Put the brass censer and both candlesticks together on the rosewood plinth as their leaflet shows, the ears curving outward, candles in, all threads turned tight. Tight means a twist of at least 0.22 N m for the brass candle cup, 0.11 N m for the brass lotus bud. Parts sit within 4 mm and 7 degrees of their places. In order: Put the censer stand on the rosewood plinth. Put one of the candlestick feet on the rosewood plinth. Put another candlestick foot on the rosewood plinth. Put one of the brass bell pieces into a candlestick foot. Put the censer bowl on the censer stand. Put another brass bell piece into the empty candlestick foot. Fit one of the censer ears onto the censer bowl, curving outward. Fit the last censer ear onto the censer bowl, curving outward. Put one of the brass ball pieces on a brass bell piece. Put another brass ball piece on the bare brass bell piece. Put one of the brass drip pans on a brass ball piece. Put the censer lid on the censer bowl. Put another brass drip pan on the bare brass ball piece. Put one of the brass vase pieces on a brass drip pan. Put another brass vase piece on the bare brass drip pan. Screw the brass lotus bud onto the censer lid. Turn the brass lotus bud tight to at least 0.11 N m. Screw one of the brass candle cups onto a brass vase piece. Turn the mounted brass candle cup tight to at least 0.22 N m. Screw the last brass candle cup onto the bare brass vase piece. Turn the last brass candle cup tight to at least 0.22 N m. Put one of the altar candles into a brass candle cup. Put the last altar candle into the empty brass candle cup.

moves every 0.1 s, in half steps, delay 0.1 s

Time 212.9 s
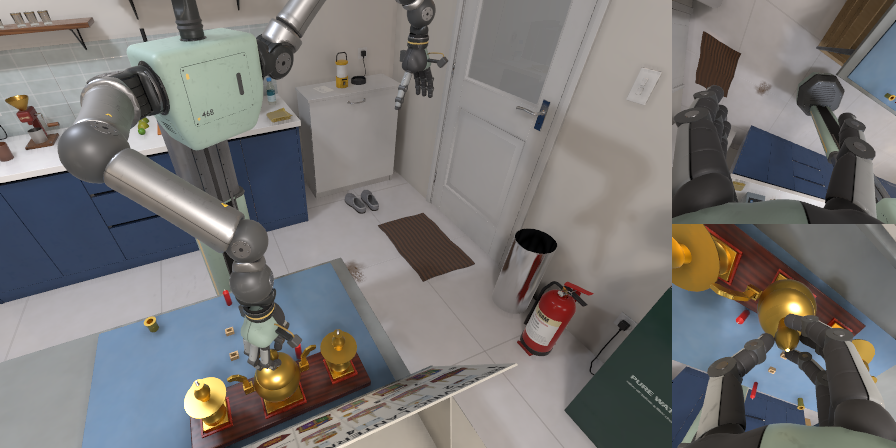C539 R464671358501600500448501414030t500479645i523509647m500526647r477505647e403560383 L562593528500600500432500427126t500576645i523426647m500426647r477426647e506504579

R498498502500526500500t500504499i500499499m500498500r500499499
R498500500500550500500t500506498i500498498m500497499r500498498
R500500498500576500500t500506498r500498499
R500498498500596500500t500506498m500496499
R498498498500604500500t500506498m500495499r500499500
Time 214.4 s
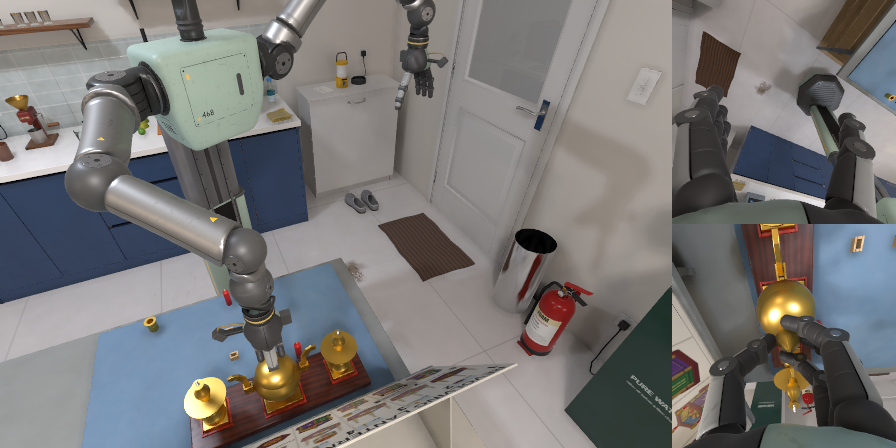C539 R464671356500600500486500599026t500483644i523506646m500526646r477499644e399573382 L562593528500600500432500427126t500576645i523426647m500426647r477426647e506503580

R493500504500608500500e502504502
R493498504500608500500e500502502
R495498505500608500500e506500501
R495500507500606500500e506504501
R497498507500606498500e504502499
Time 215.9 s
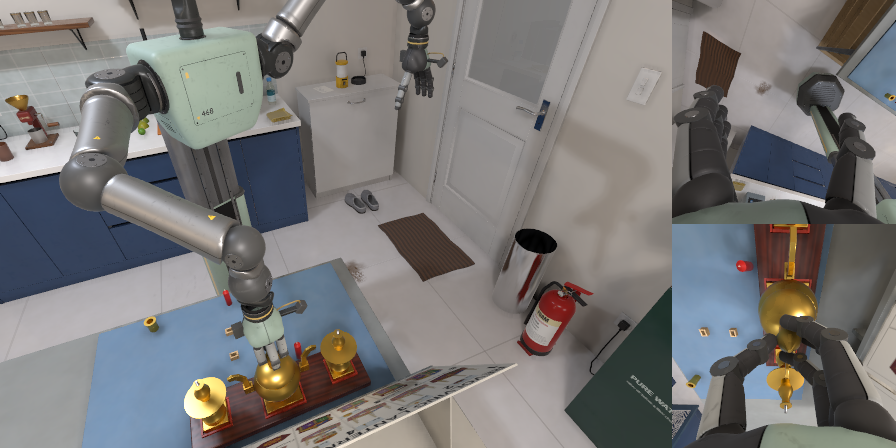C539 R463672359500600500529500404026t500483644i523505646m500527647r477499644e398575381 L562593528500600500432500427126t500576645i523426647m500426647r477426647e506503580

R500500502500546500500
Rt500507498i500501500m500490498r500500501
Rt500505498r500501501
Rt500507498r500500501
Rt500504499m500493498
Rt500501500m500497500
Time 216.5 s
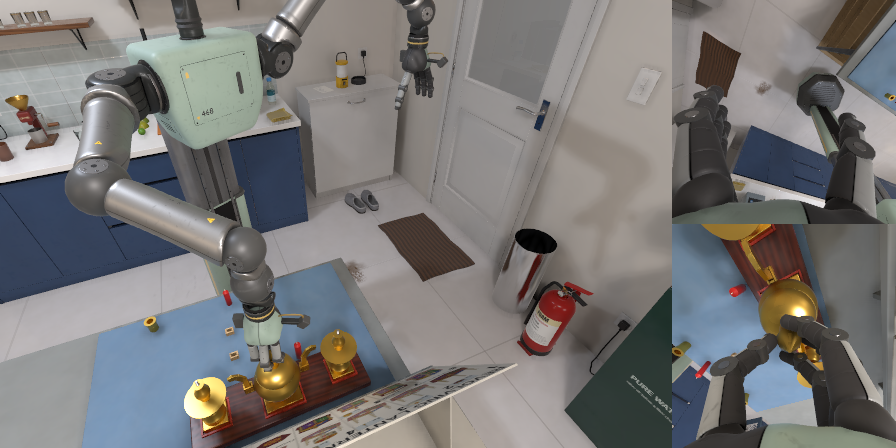C539 R464672359500600501502501400027t500483644i523505646m500527647r477500645e398576382 L562593528500600500432500427126t500576645i523426647m500426647r477426647e506503580

R498498500500498498500t500499500m500501500
Rr500501499
R498500500500498500500i500501500r500502499
Rt500499500i500502500m500501500
R496498501500498500500t500497500i500504501m500503500r500504501
R496498501500496500500t500492500i500509501m500506500r500510502
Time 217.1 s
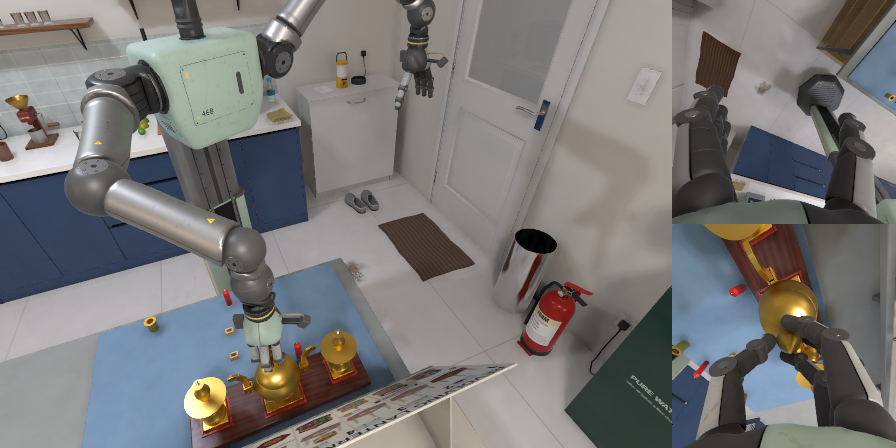C539 R464672359500600501503501400030t500482645i523506646m500529647r477501644e398576382 L562593528500600500432500427126t500576645i523426647m500426647r477426647e506503580

R496498501500492500500t500489500i500516501m500509500r500518502
R496498501500474500500t500488500i500519500m500511500r500522501
R496498499500450498500t500490500i500517500m500509500r500520501
R494498499500424498500t500494500m500505500r500515501e507482496
R491498498498402500500t500498500m500501500
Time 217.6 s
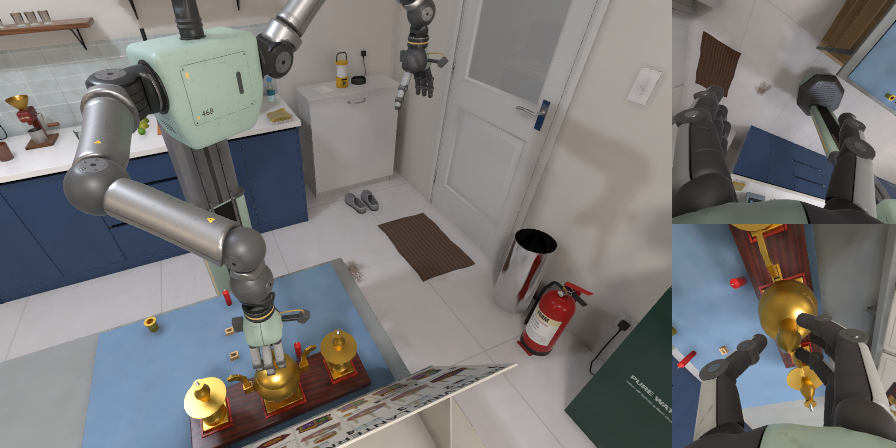C539 R463672358501600501531500405055t500468645i523527647m500541647r477525646e397574381 L562593528500600500432500427126t500576645i523426647m500426647r477426647e506504580

R493496495498396500500m500499500r500504500
R495496495500394500500m500498500
R495498495500392500500m500497500
R495498495500392500500m500497500e515476503
R495498497500392500500m500497500
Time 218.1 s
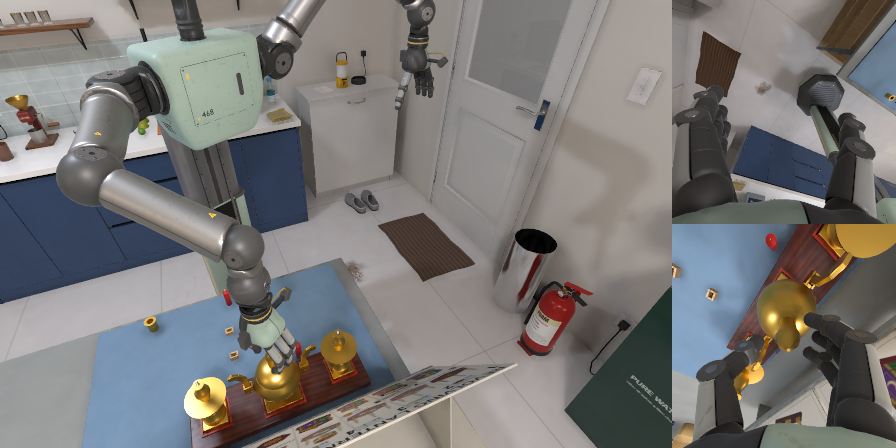C539 R462671357501600500596499473055t500467645i523531647m500540647r477531647e398568381 L562593528500600500432500427126t500576645i523426647m500426647r477426647e506504579

R497498496500394500500m500497500
R497498496500392500500m500496500
R499498496500394500500
R500498498498394500500m500496500
R500498498498392500500e513496503
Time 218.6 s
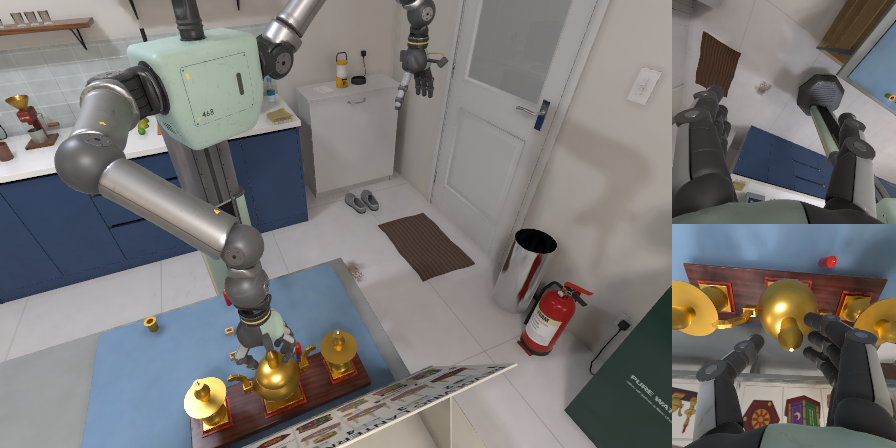C539 R462671356501600500575499566051t500467645i523531647m500535647r477531647e401563382 L562593528500600500432500427126t500576645i523426647m500426647r477426647e506504579

R500498498500392500500m500497500
R498500500500392500500m500497500e509504504
R500498500500394500500e507512503 Le505502493
R500500502500392500500
R500500502498392500500e509504502
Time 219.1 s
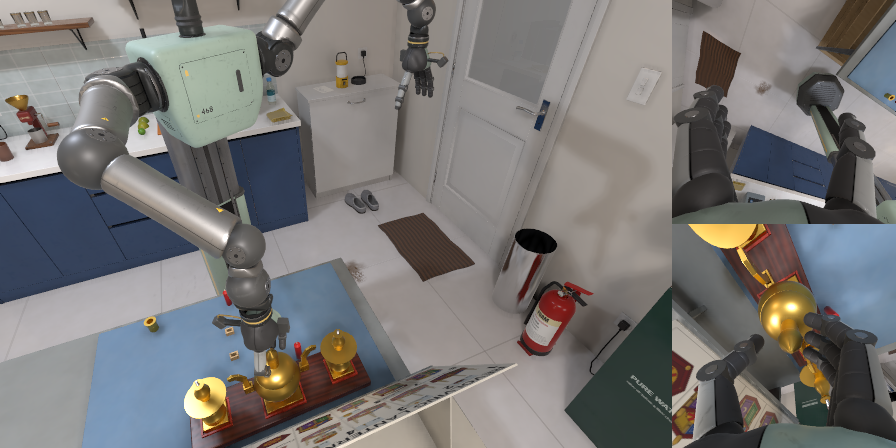C539 R463671355501600500494500600047t500467645i523531647m500532647r477531647e402563382 L562593528500600499432500427126t500576645i523426647m500426647r477426647e507503580

R502494502498400500500e507508503
R496500503500436502500
R496500503
hold
R498498500500500498500
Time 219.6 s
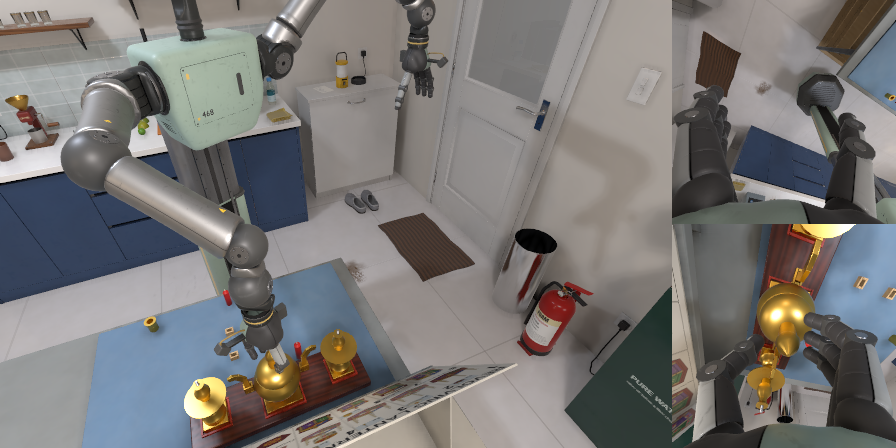C539 R464672356500600500432500573047t500467645i523531647m500531647r477531647e402564382 L562593528500600500432500427126t500576645i523426647m500426647r477426647e506504580

hold
hold
R501498506500456500500t500502500i500498500m500497500r500498500
R504498509500410502500t500505500i500495500m500494500r500495500e517502505
R504498509500392502500i500495500r500495500e515506503
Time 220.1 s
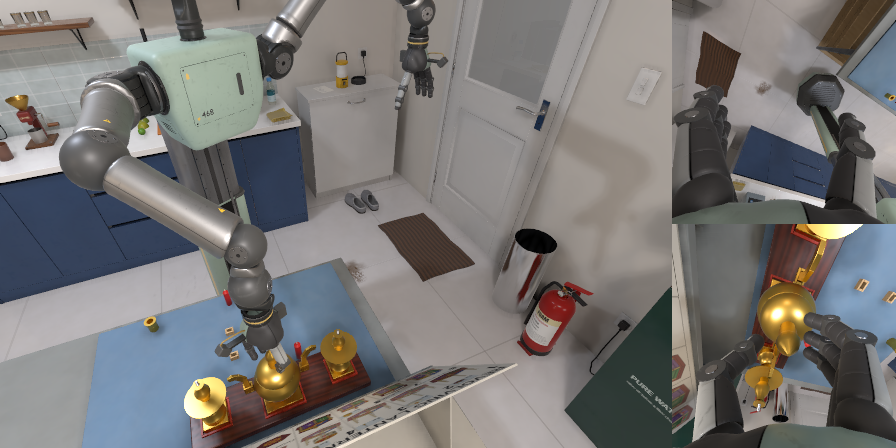C539 R464671356501600500417501556045t500468645i523530647m500530647r477530647e403563383 L562593528500600500432500427126t500576645i523426647m500426647r477426647e506504580

R500500508502392500500t500505500i500494500m500494500r500495500e509502502
R499498506502392500500t500505500i500494500m500494500r500495500e509502502
R497498505500392500500t500505500i500494500m500499499r500495500e506504501
R497498505500392498500t500505500i500494500r500495500
R497498505500392498500t500505500i500494500m500500499r500495500e502496502
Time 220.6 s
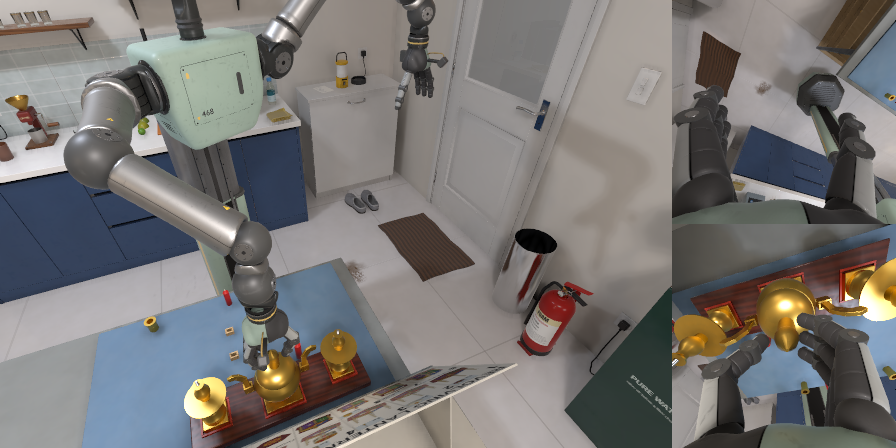C539 R465672358500600501405500470033t500474645i523522647m500525647r477523647e404563383 L562593528500600500432500427126t500576645i523426647m500426647r477426647e506504580

R496498503500406500500t500505500i500494500r500495500
R495500503500424500500t500505500i500494500m500499500r500495500
R496498503500456500500t500505500i500494500r500495500
Rt500505500i500494500r500495500
Rt500499500i500494500m500499500r500495500
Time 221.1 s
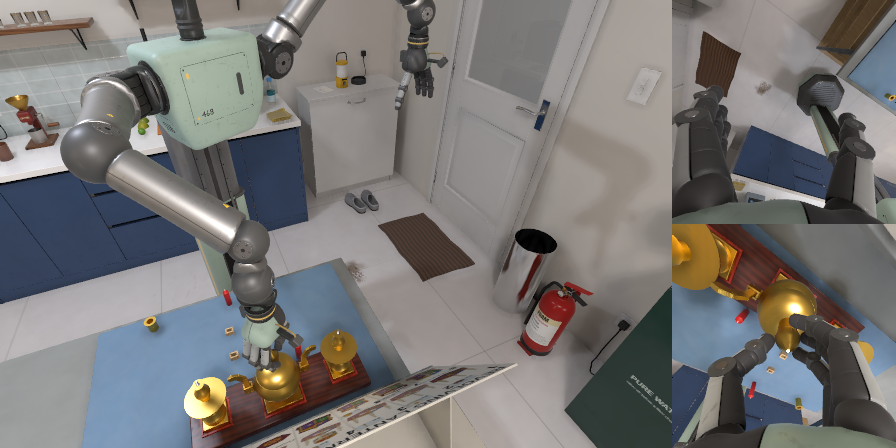C539 R464672358500600500452500412029t500481645i523513647m500527647r477515647e404560383 L562593528500600500432500427126t500576645i523426647m500426647r477426647e506504580

R496498501500502500500t500499500i500494500r500495500
Ri500494500r500495500
R496498501500504500500r500495500
Ri500496499r500494500
Rt500502499m500498499r500499499
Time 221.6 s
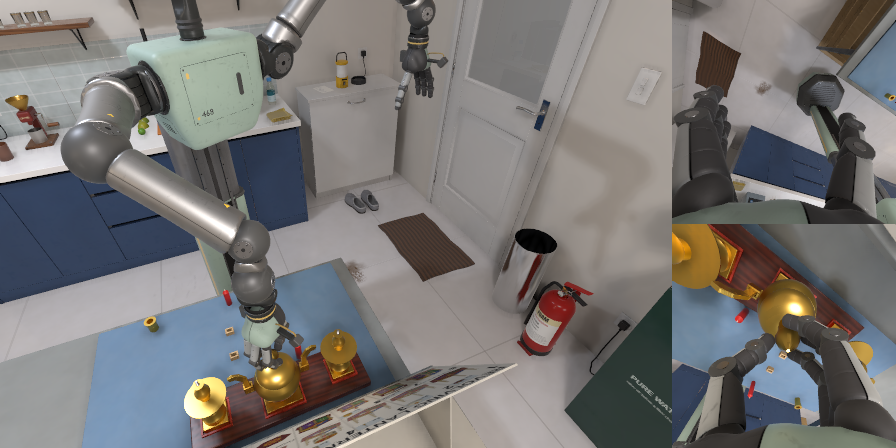C539 R464672358500600500450500413029t500480645i523506647m500527647r477508647e404560383 L562593528500600500432500427126t500576645i523426647m500426647r477426647e506504580

R498498500500502500500t500506498i500497498m500496499r500499499
R498498500500508500500t500509497i500495497m500495498r500499498
R498498502500526498500m500495499
R498498500500550498500i500497499
R498498498500576500500t500506498i500499500m500494499
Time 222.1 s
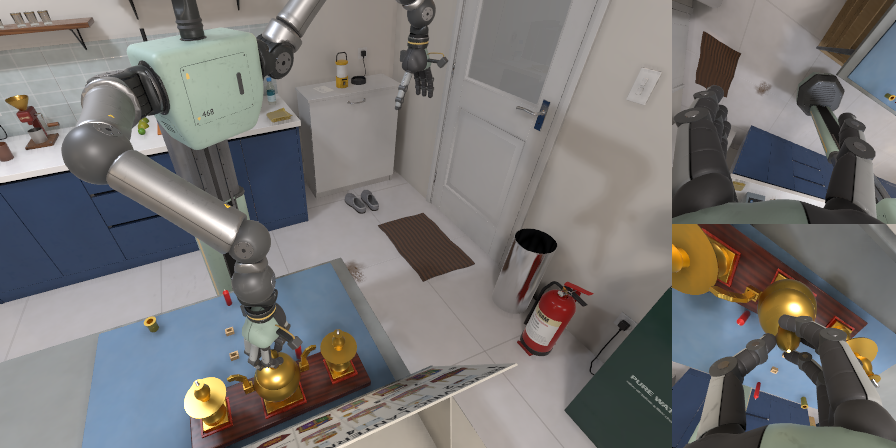C539 R465672358501600500439501421027t500483644i523503645m500527647r477505645e403562383 L562593528500600500432500427126t500576645i523426647m500426647r477426647e506504580

R498498498500598500500i500500501m500493499
R500498498500606500500
R497498496500608500500
R495498497500606500500t500508497i500499500m500492498r500499500
R496500499500608500500t500506498i500500499
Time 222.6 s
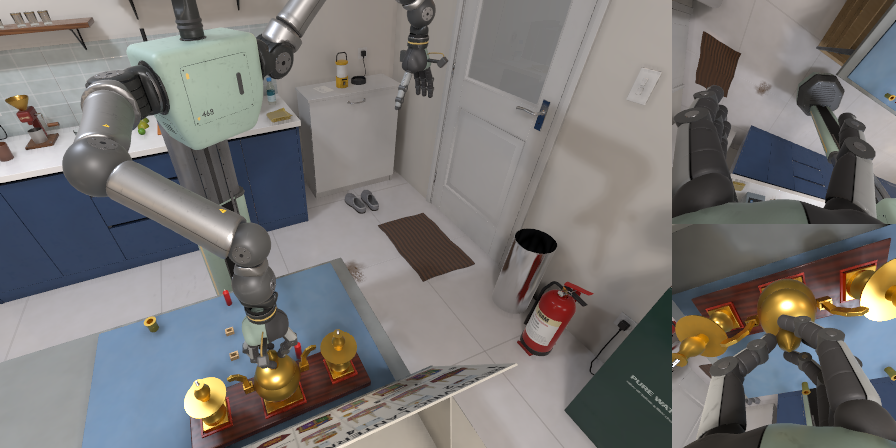C539 R465671357501600500400501501027t500483644i523502646m500527647r477505645e401568382 L562593528500600500432500427126t500576645i523426647m500426647r477426647e506504580

R496500499500606500500t500507497
R496500499500608500500t500508497m500491498r500499500e505518503
R494498499500610500500t500506498i500501501m500493498r500501500
R494498501500608500500t500507498m500492498r500500501
R494500501500608500500i500500501m500491498r500499500e503506504
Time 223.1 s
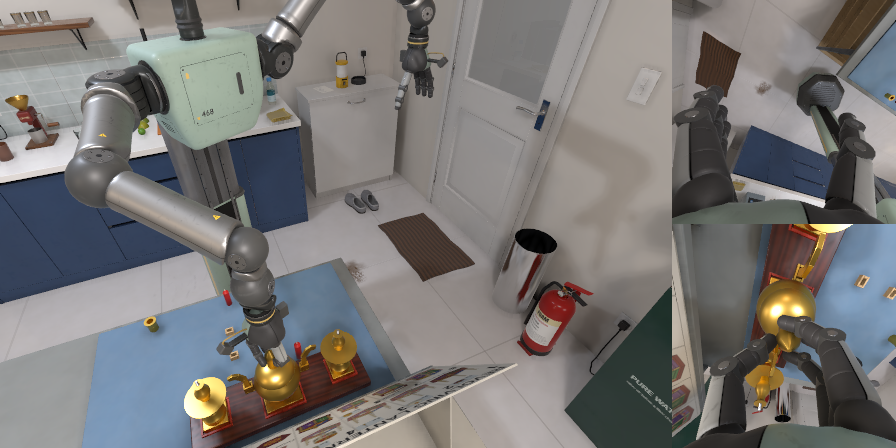C539 R464672356501600500447500585026t500483644i523503645m500527647r477504645e399574382 L562593528500600500432500427126t500576645i523426647m500426647r477426647e506504580

R494500501500608500500t500509497i500499500e505496503
R495498503500608500500
R495498503500608500500m500490497r500498499e504502501
R493500504502606500500i500499500
R495500505500606500500e503500504
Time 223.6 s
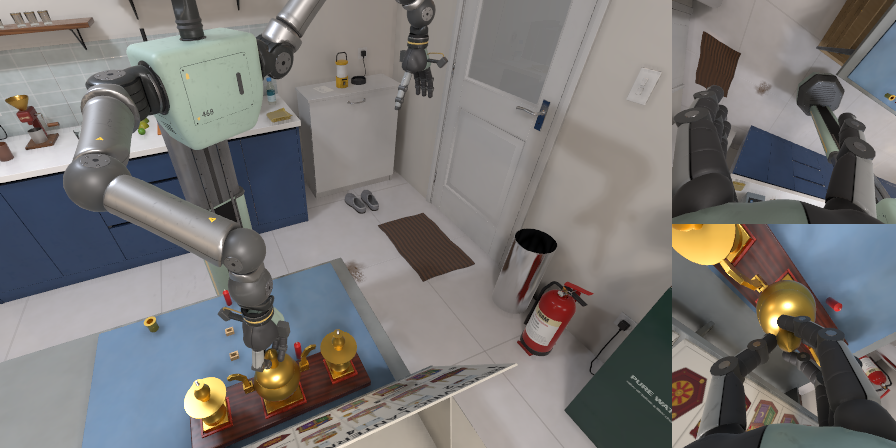C539 R463672356500600500543500590026t500483644i523502646m500527647r477503645e398574381 L562593528500600500432500427126t500576645i523426647m500426647r477426647e506504580

R495500505500606500500e506500501
R497498507500608500500e503500504
R497498507500606500500e501502504
R498500509500606500500e503502504
R500500508500608500500e507502503
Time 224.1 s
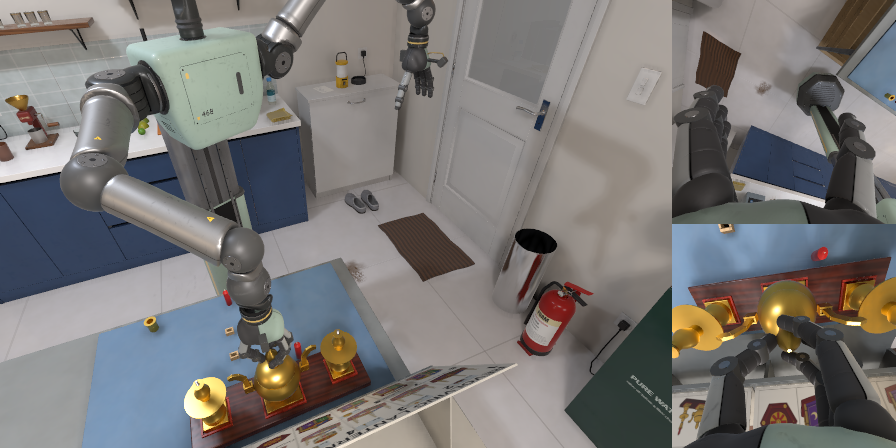C539 R462672357500600500599500513026t500483644i523502646m500527647r477502644e398573381 L562593528500600500432500427126t500576645i523426647m500426647r477426647e506504580

R499498506500606498500e506502499
R501498506500606498500e502500502
R501500506500608500500e507502505
R503498505500606500500e511504504
R503498504500604500500
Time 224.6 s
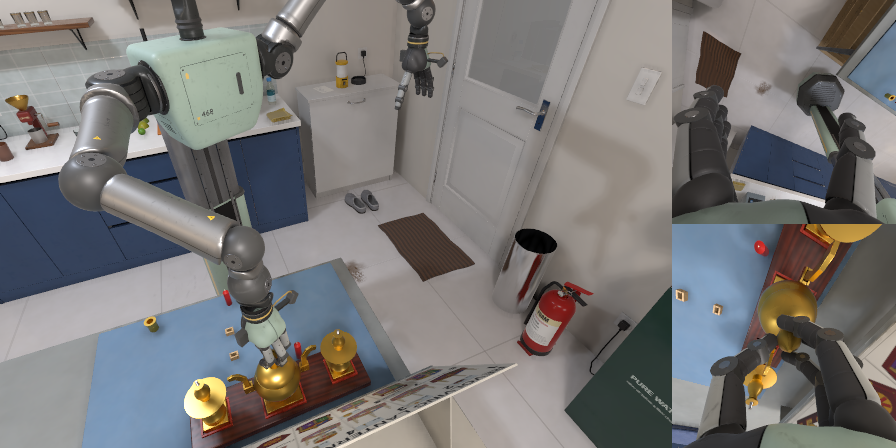C539 R463672358500600500564500423026t500484644i523501646m500527647r477502644e398573381 L562593528500600500432500427126t500576645i523426647m500426647r477426647e506504580

R503498504500594500500
R500500502500576498500
R498500500500544498500t500509497m500488497
R498498500500516500500
Rt500507498i500501501m500489498r500501501
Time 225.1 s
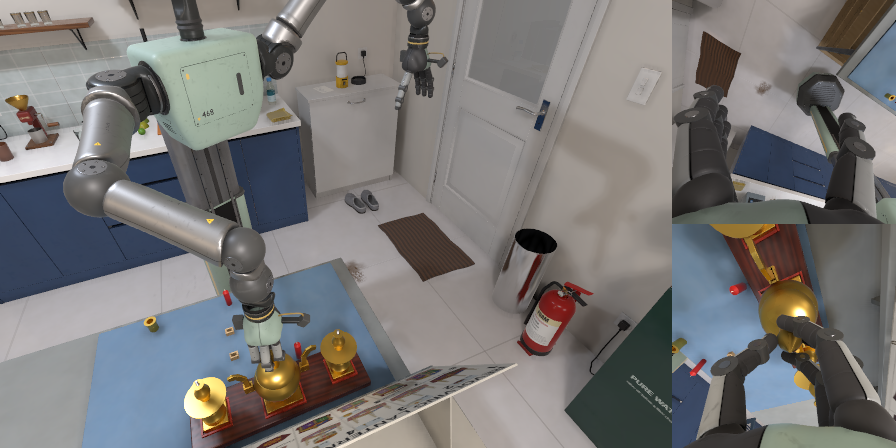C539 R464672359501600501504501400026t500484644i523501646m500527647r477502644e398577381 L562593528500600500432500427126t500576645i523426647m500426647r477426647e506504580

Rt500505498i500502501m500490498r500502501
hold
hold
Rt500503499i500501500m500495499r500499500
R498500500500498500500t500501500i500499500m500500501r500499500
R498500500500496500500t500499500i500501500m500501500r500500499
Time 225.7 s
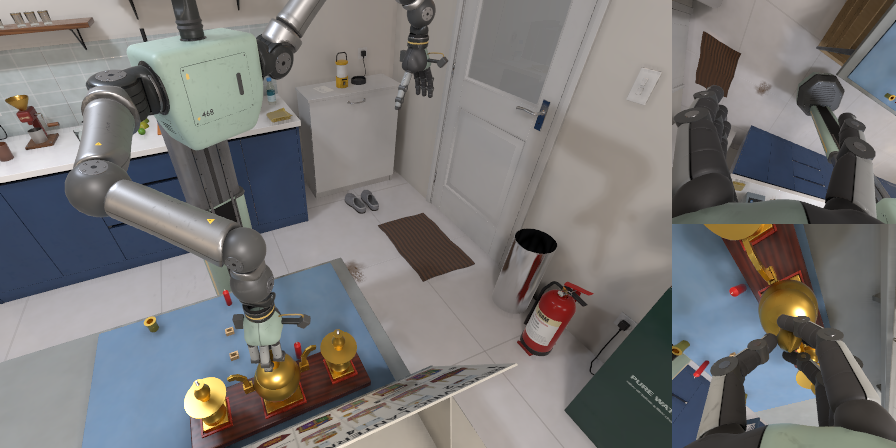C539 R464672359500600501504501400027t500483645i523502646m500528647r477503645e398577382 L562593528500600500432500427126t500576645i523426647m500426647r477426647e506504580

Rr500501500
R496500501498498500500t500499500i500502500m500501499r500502500
Rt500499500i500503501m500501500r500502501
R496498501500498500500t500495500i500507501m500505500r500506501
R496498501500494500500t500490500i500515500m500508500r500514501
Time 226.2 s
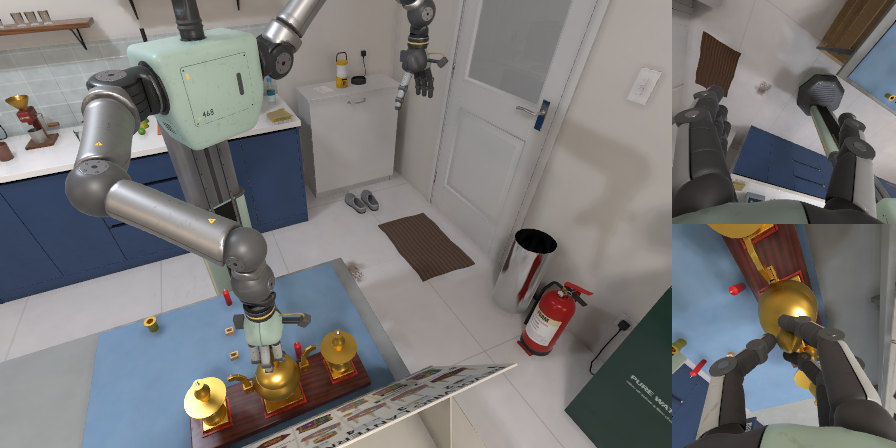C539 R464672359500600500506500400032t500481645i523504646m500530647r477506645e398577382 L562593528500600500432500427126t500576645i523426647m500426647r477426647e506504580

R496496499500474500500t500488500i500523499m500510500r500519501
R498494498500450500500t500488500i500529498m500511500r500520501e511484502
R498494498500424498500i500521499r500515501
R498494498500402500500t500496500i500509500m500503499r500509500
R496494499500396500500i500500501
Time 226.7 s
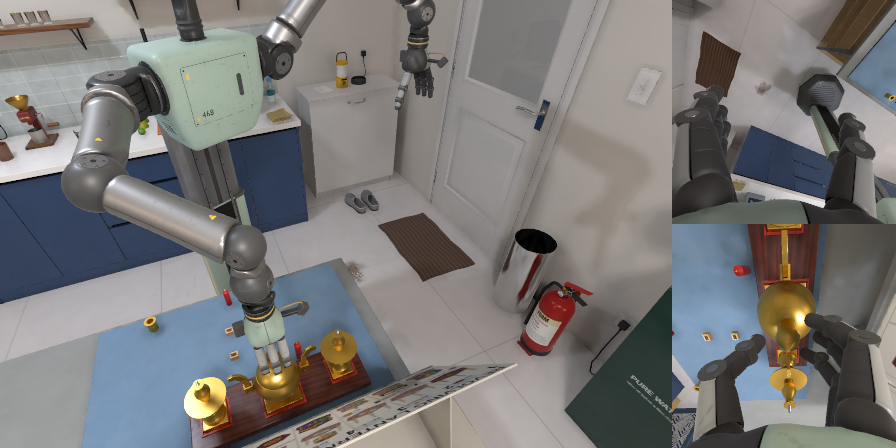C539 R463671358500600500557500418058t500467645i523534645m500543647r477529647e398573381 L562593528500600500432500427126t500576645i523426647m500426647r477426647e506504580

R498494498500392500500m500498500r500502500e511474504
R497496496500394500500i500498501m500498500
R497494496500394500500m500497500
R496496499500392500500m500497500
R498496500500394500500m500497500
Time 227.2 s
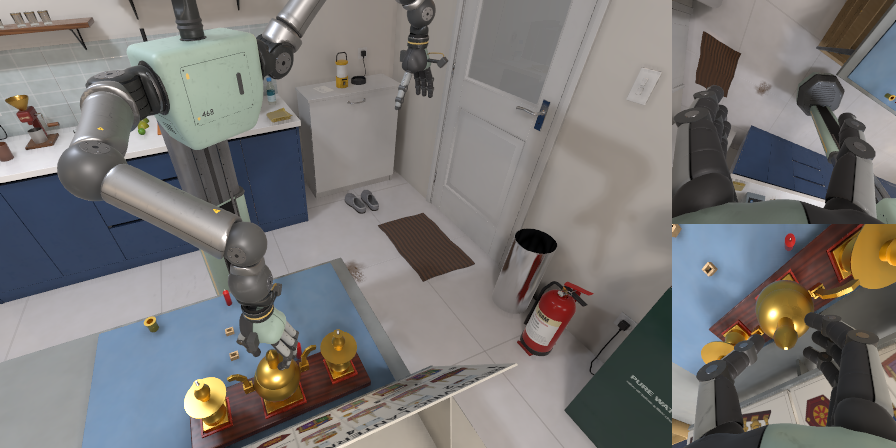C539 R463670357501600500600499503055t500467645i523531647m500540646r477531647e400567381 L562593528500600500432500427126t500576645i523426647m500426647r477426647e506504580

R498500500500392500500m500497500e520474506
R498498500500400500500m500497500
R498498500500436500500m500496500
hold
Rm500496500
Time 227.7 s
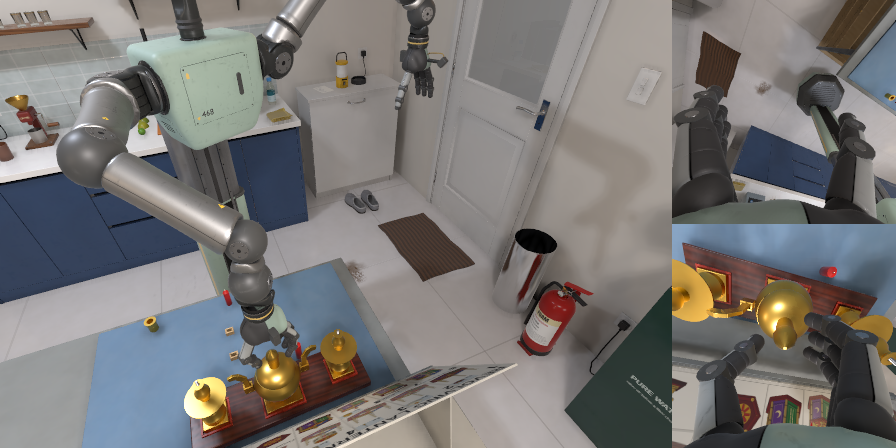C539 R464670357500600500576500566051t500467645i523531647m500536646r477531647e402562382 L562593528500600500432500427126t500576645i523426647m500426647r477426647e506504580

hold
R496498501500494500500t500502500i500498500m500499500r500498500
R496498501500456500500t500505500i500495500m500496500r500495500e504508499
R498496502500416500500m500495500
R498498500500398500500t500505500i500495500r500495500e509502502
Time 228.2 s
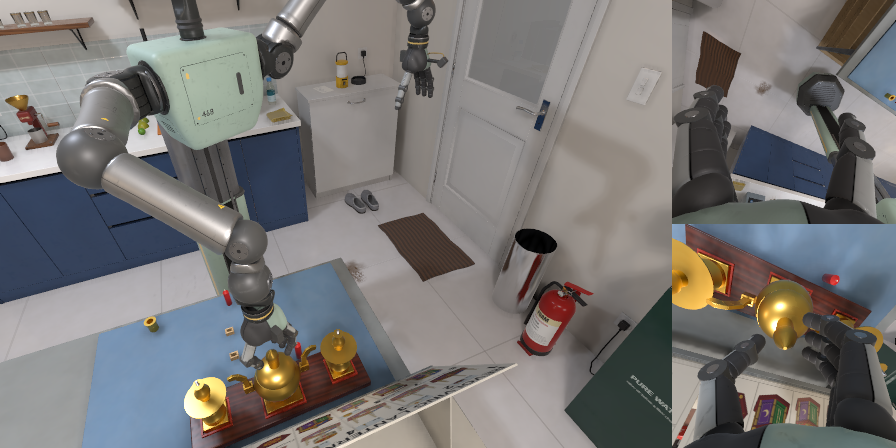C539 R463670357500600500551500586043t500470645i523528647m500531647r477527647e402562382 L562593528500600500432500427126t500576645i523426647m500426647r477426647e506504580

R500496500500394500500t500505500i500495500m500495500r500495500e509506504
R498500500500392500500t500505500i500495500m500495500r500495500
R500498500500392500500t500505500i500495500m500495500r500495500e510500500
R498498502500392500500t500505500i500495500m500495500r500495500e506506501
R496500503500396500500t500505500i500495500m500495500r500495500
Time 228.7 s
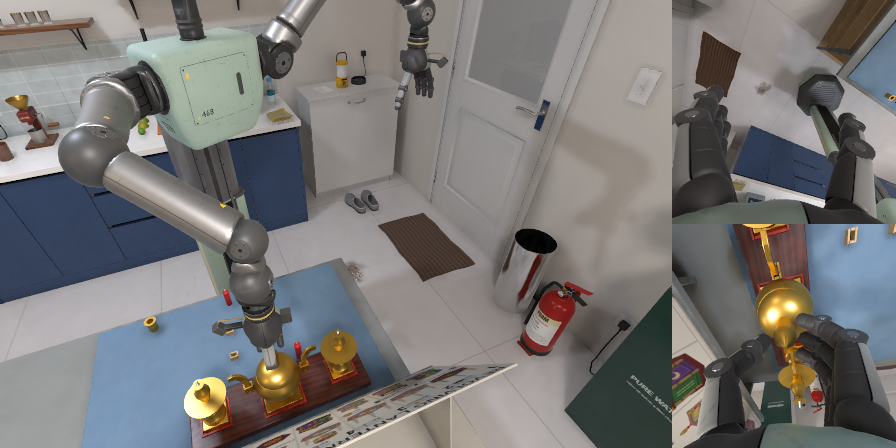C539 R464670357500600500455500590029t500477645i523521647m500524646r477520647e402562382 L562593528500600500432500427126t500576645i523426647m500426647r477426647e506504580

R498498502500408500500t500505500i500495500m500495500r500495500e506504501
R498498502500424500500t500499500i500495500m500495500r500495500
R496500501500456500500t500499500i500495500m500500499r500495500
Ri500495500m500501500r500495500
Ri500495500r500495500
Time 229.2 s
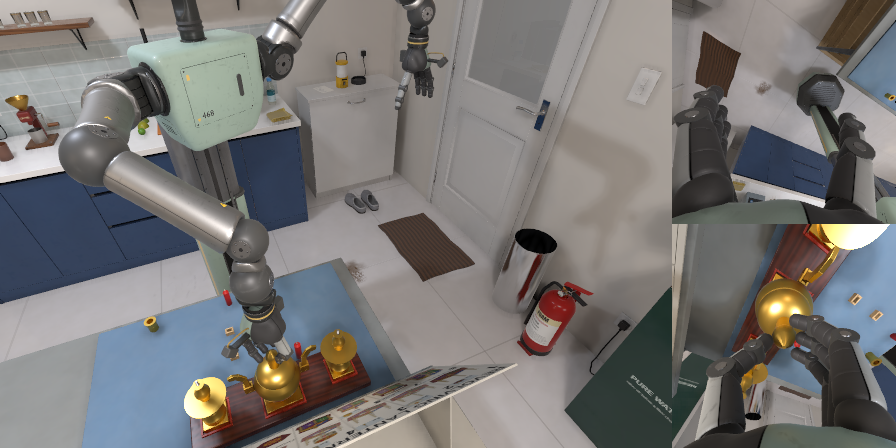C539 R464670357500600500415500553026t500478645i523514647m500521647r477514647e403562382 L562593528500600500432500427126t500576645i523426647m500426647r477426647e506504579

R498498500500502500500i500495500r500495500
R498498500500504500500i500495500r500495500
Ri500495500r500495500
R496498501500502498500i500495500r500495500
R496498501500502498500t500505498i500498499m500497499r500498499
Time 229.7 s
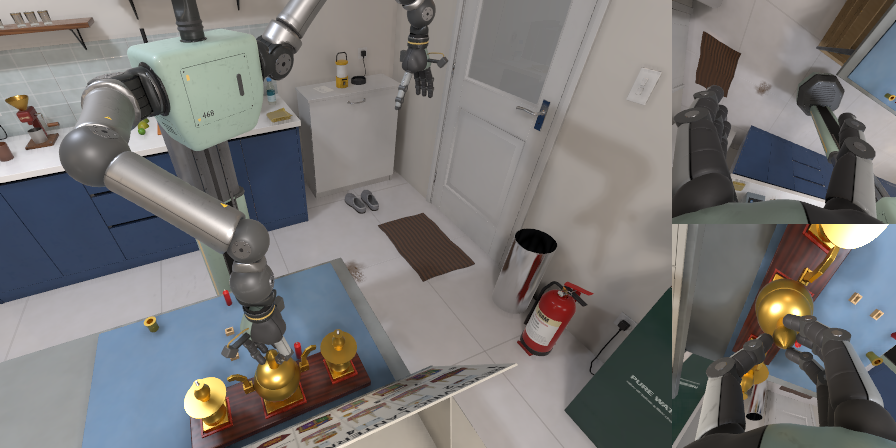C539 R464670357501600500416500555027t500478645i523507647m500522647r477506647e402562382 L562593528500600500432500427126t500576645i523426647m500426647r477426647e506504579

R496498501500504500500t500515495i500494497m500491498r500494497
Rt500523491i500491495m500487496r500491495
R498500502500502500500t500522491i500491496m500486496r500491496
R496500503500502500500m500484495
R496500503500502500500t500517492m500481494r500496498
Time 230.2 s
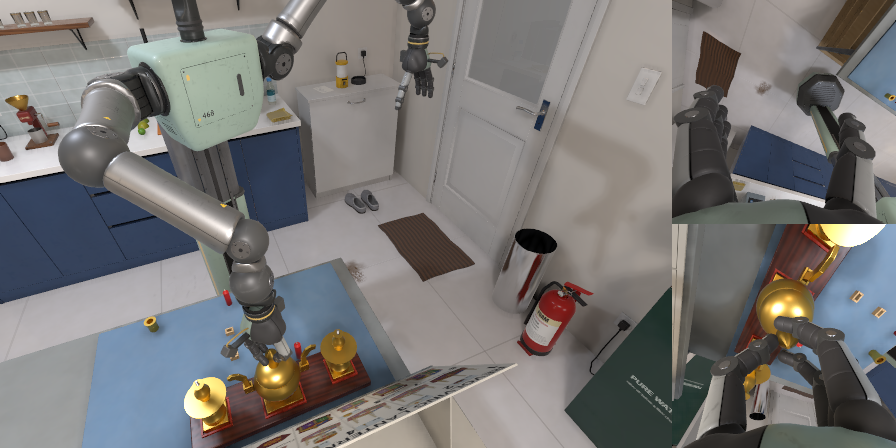C539 R464670357500600500418500557021t500486643i523497642m500524647r477496642e402562382 L562593528500600500432500427126t500576645i523426647m500426647r477426647e506504579

R496500501500506500500i500498499m500479493
R496502501500526500500
R496504501500550500500r500499500
R496504501500576498500
R496506501500596498500
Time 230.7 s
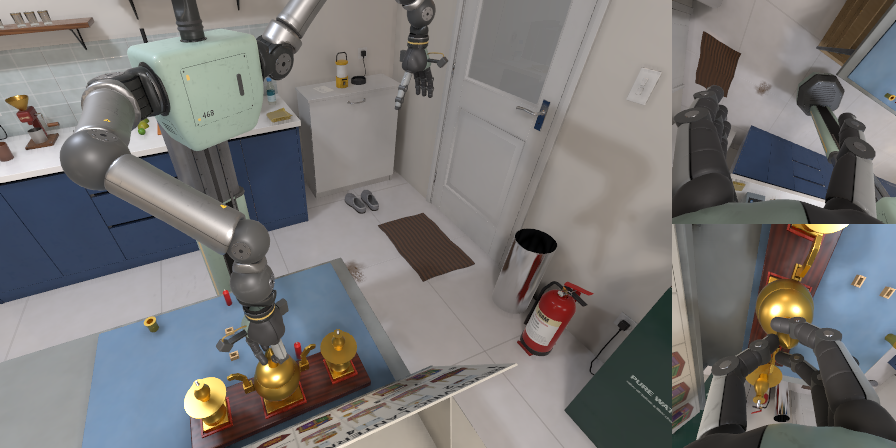C539 R464670357500600500436500577020t500486643i523495641m500524647r477494641e402563382 L562593528500600499432500427126t500576645i523426647m500426647r477426647e506504579

R496508503500604500500
R496508503500606500500e502522502
R498508502500606500500e503518504
R501510504500608500500e503524504
R499508504500608500500e498528502
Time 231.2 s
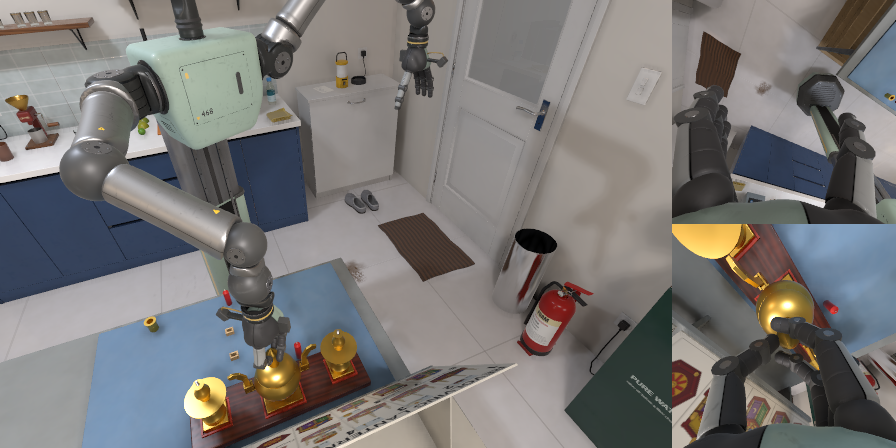C539 R464670357500600500527500596020t500486643i523495641m500524647r477494641e400568382 L562593528500600499432500427126t500576645i523426647m500426647r477426647e506504579

R497508505500608500500e496526503
R496510503500606500500e501518504
R496510503500608500500e503510504
R499508504500606500500t500515494m500478493e507508503
R498508502500608500500e505508503
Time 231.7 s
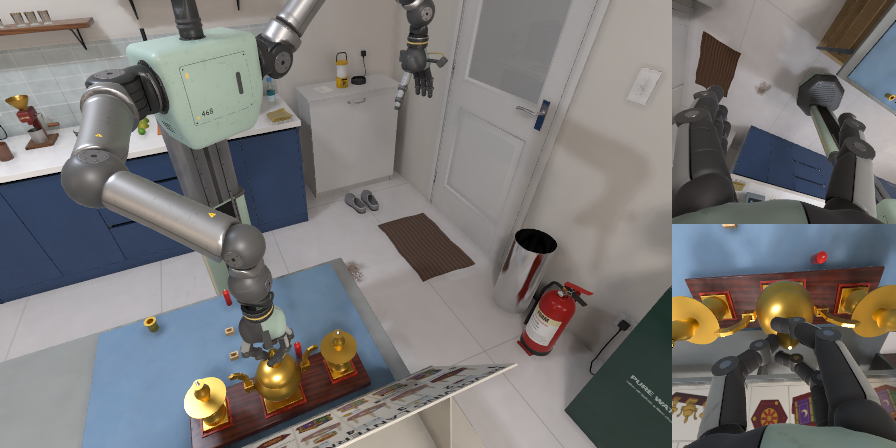C539 R463670357501600500598499520020t500487643i523495641m500524647r477494641e399572381 L562593528500600499432500427126t500576645i523426647m500426647r477426647e506504579

R500510500500606500500e511506502
R500508500500606500500e507508503
R498508502500596500500e505506503
R498508502500580500500e509504502
R501508504500548500500i500499500m500477492e509502504
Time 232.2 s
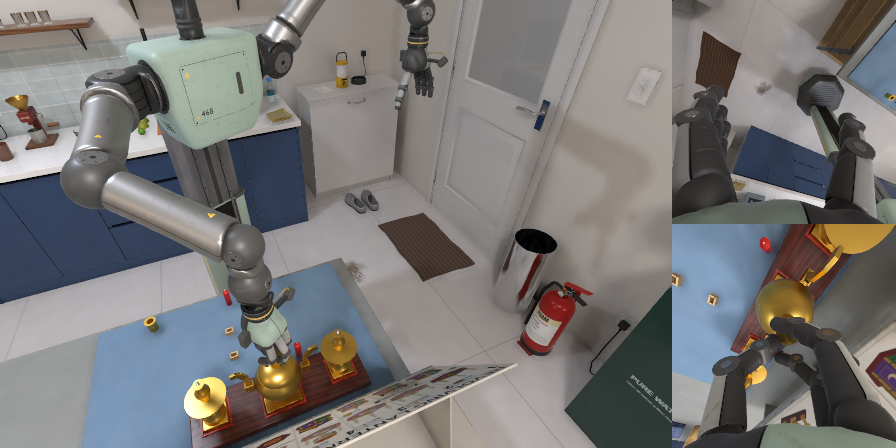C539 R463670357501600500578499437018t500488643i523493640m500524647r477494641e398572381 L562593528500600499432500427126t500576645i523426647m500426647r477426647e507504579

Ri500502502m500476492e509504504
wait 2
Rt500510496i500502502m500482495
Rt500503499i500501501m500494499
R498506502t500499500i500501500m500501500
Rr500501500
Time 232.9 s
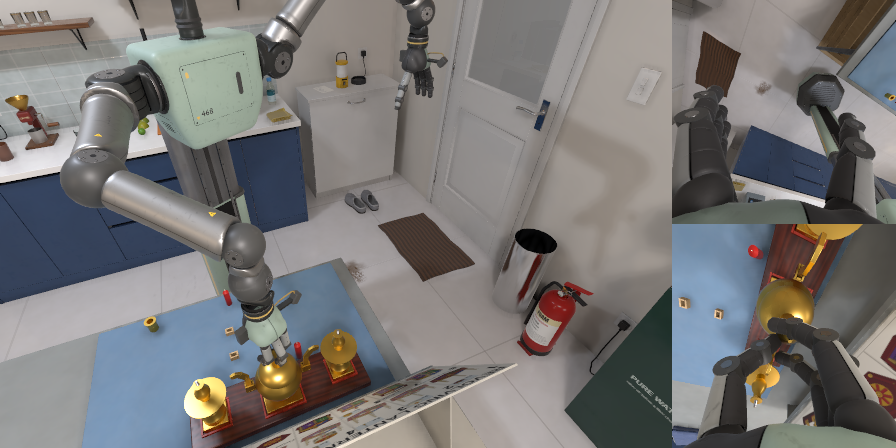C539 R464670357501600500573499432019t500488643i523492640m500524647r477494641e399572381 L562593528500600499432500427126t500576645i523426647m500426647r477426647e507504579

Rt500499500i500502500r500502500
R500504500500498500500t500499500i500503501m500500499
Rt500497500i500506502m500502500r500504501
Rt500492501i500516505m500506500r500512503
Rt500486501i500529506m500510500r500519504
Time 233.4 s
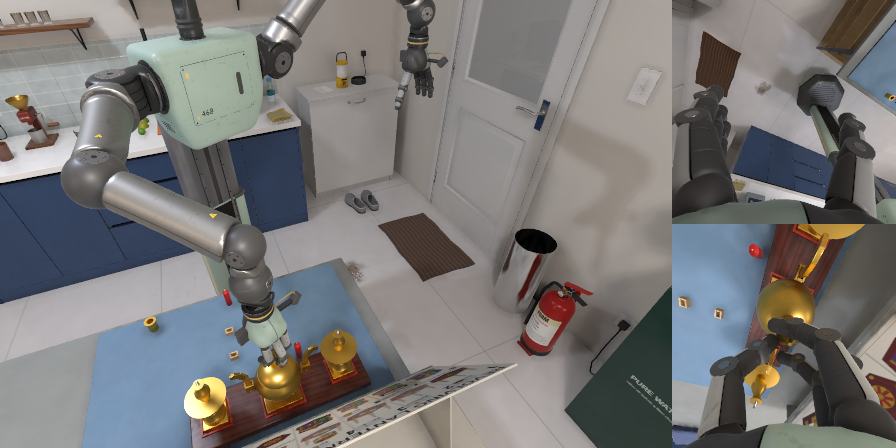C539 R463671358500600500574500432028t500483643i523497641m500528647r477499642e399572381 L562593528500600500432500427126t500576645i523426647m500426647r477426647e506504580

R500496502t500481501i500530505m500511500r500521504
R500480500t500480500i500523503m500511499r500524502
R498464500t500490501i500515502m500506500r500519502e504470499
R496454503t500498501m500502500r500513501e505456497
R493452508500496500500i500505500m500499500e500456498
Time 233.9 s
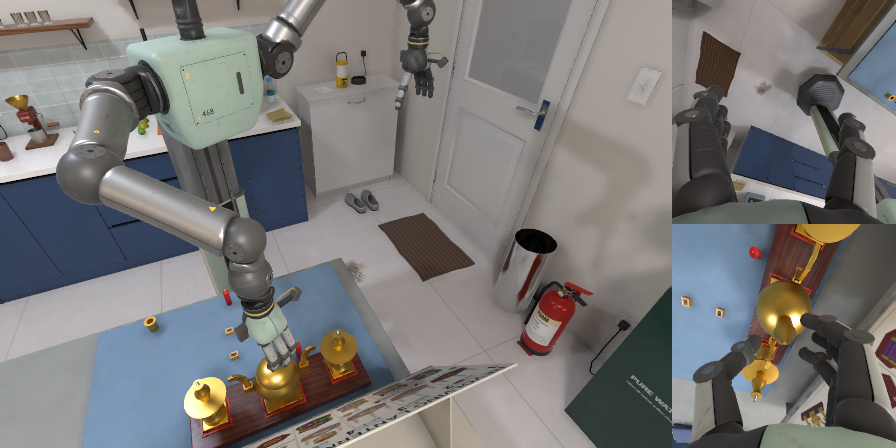C539 R464666357501600500574500432060t500464645i523528646m500541647r477527646e398569381 L562593528500600500432500427126t500576645i523426647m500426647r477426647e506504580

R489456525502478500500t500503500m500498500r500503500e487464495
R481466547502456500500m500497500e472470492
R472496569500436500500m500497500
R467524585500422500500m500497500
R465538589500418500500m500497500
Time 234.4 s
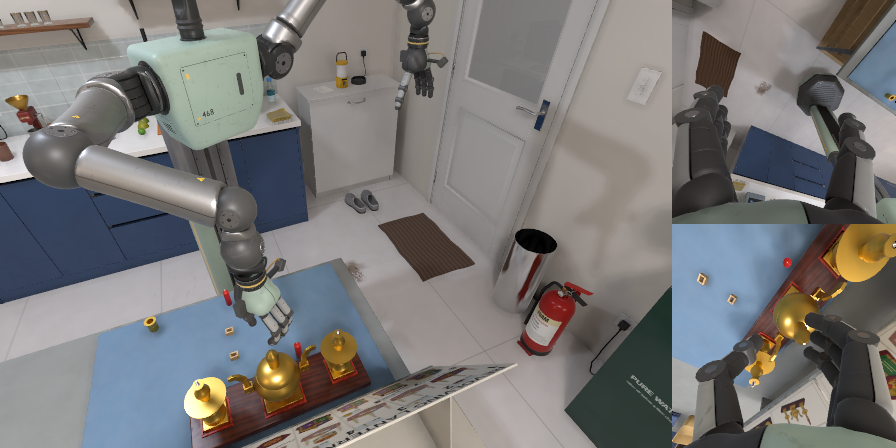C539 R460660369501600500594499465054t500466645i523532646m500538647r477531647e392560379 L562593528500600500432500427126t500576645i523426647m500426647r477426647e506504580

R465542589500416500500m500497500
R463542589502416500500m500496500
R466540591502416500500
R467538589500418500500m500497500
R465540589500418500500
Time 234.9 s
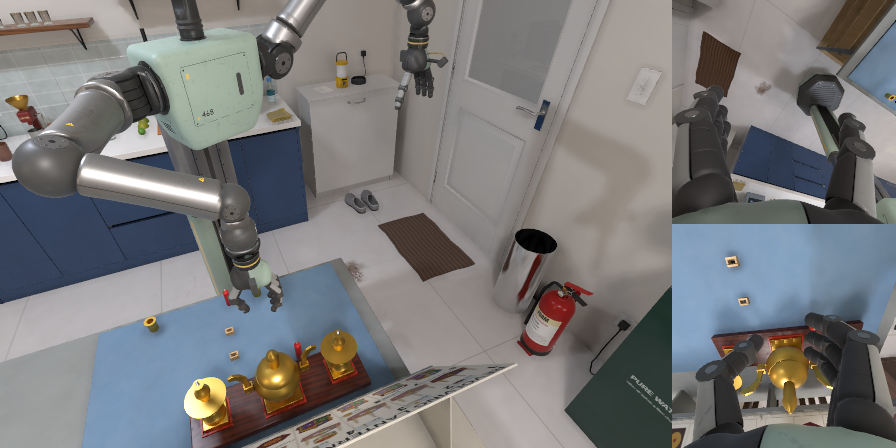C539 R450672396501600500587499549049t500466645i523532646m500533647r477531647e387564378 L562593528500600500432500427126t500576645i523426647m500426647r477426647e506504579

R465540589500418500500e519516504
R465538589500416500500e528514506
R467540587500418500500e534514507
R465540589500418500500
R466540591500416500500
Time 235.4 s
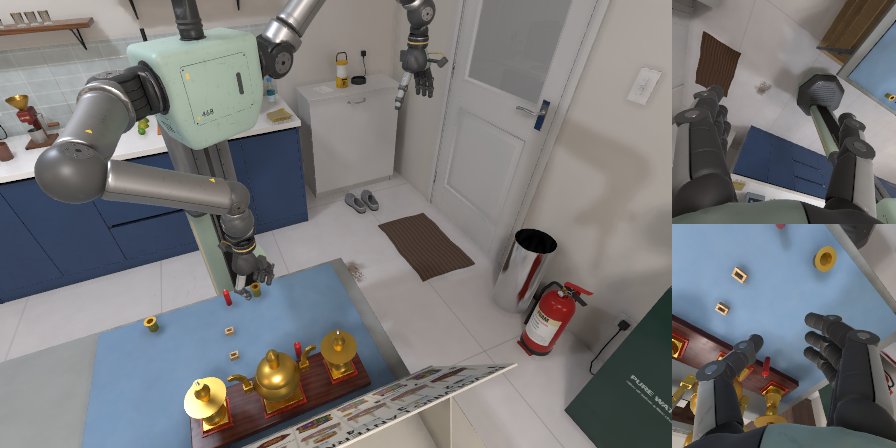C539 R441683420501600500528500596049t500466645i523532646m500532647r477531647e394569380 L562593528500600500432500427126t500576645i523426647m500426647r477426647e506504579

R463542589500416500500e540546516
R468548582500422500500e534560517
R472554569500434500500
R483556544500458500500e520556518
R490554520500480500500e503552514
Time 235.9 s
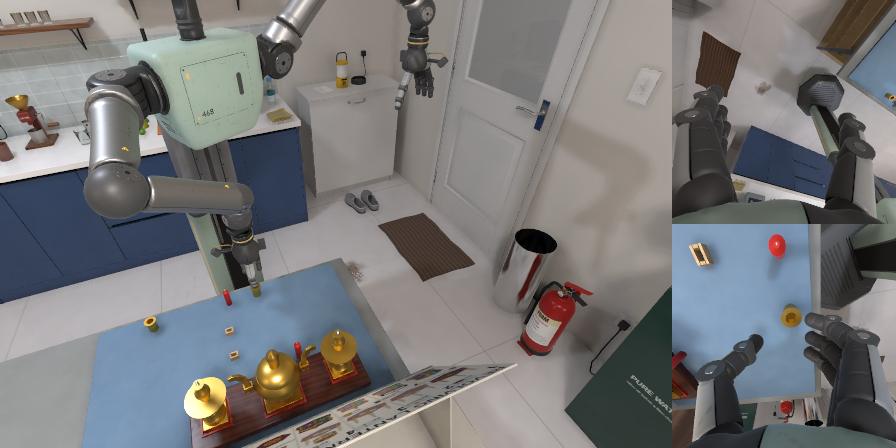C539 R434697439500600500465500594049t500466645i523532646m500532647r477531647e404583385 L562593528500600499432500427126t500576645i523426647m500426647r477426647e506504579

R495534505
hold
hold
hold
hold
hold
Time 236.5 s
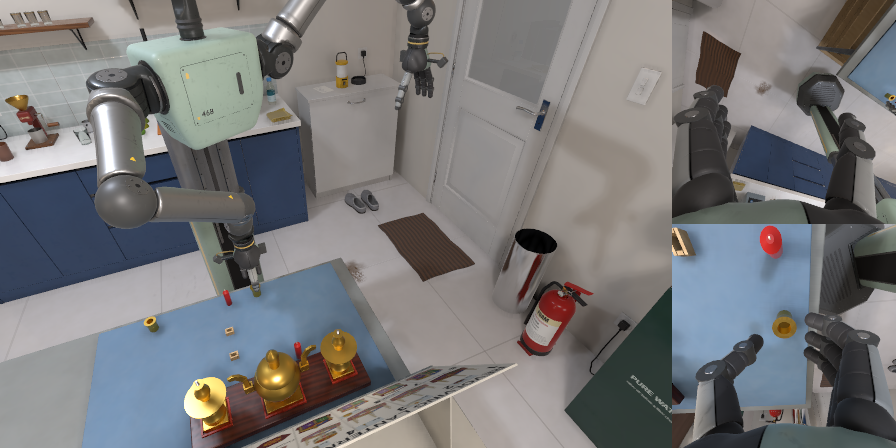C539 R433701440500600500463500593049t500466645i523532646m500532647r477531647e403587386 L562593528500600500432500427126t500576645i523426647m500426647r477426647e506504579

R498500498
hold
hold
hold
R498518498
R495538497e487532505
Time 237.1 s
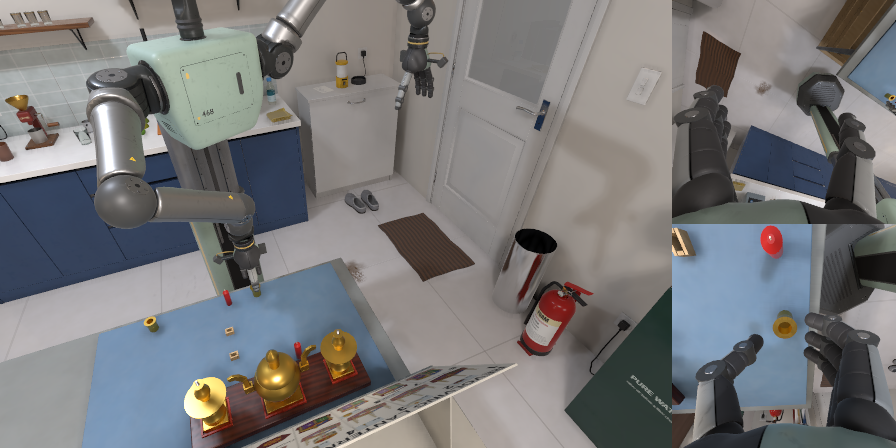C539 R434702440500600500463500593049t500466645i523532646m500532647r477531647e403587386 L562593528500600499432500427126t500576645i523426647m500426647r477426647e506504579

R495542497e477544505
R496532499
R498516500
R498504500
hold
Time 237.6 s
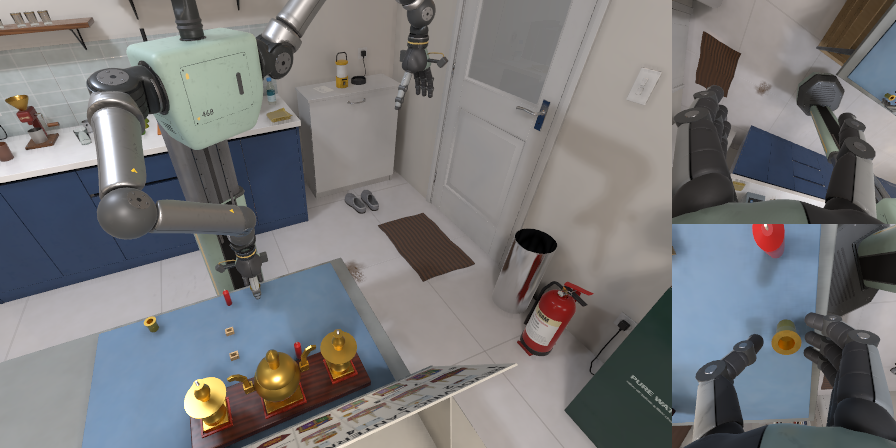C539 R433710439500600500463500593049t500466645i523532646m500532647r477531647e400595387 L562593528500600500432500427126t500576645i523426647m500426647r477426647e506504579

hold
R498500500502498500500t500502500i500499500m500498500r500498500
Rt500505500i500496500m500495500r500495500
Rm500495500r500495500
Rt500505500i500496500m500495500r500495500
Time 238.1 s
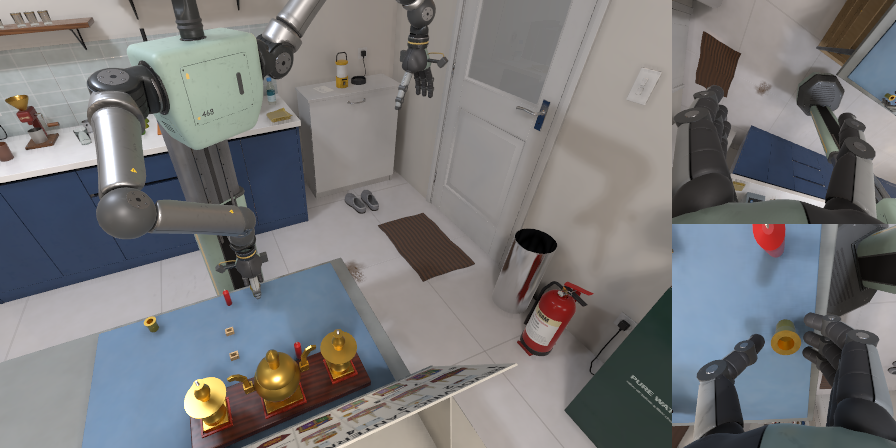C539 R433710439500600501462499593044t500469645i523530646m500530647r477529647e400595387 L562593528500600500432500427126t500576645i523426647m500426647r477426647e506504579

Rt500505500i500496500m500495500r500495500
Rt500505500i500496500m500495500r500495500
R498498500500498498500t500505500i500496500m500495500r500495500
Rt500505500i500496500m500495500r500495500
Rt500505500i500496501m500494500r500495500
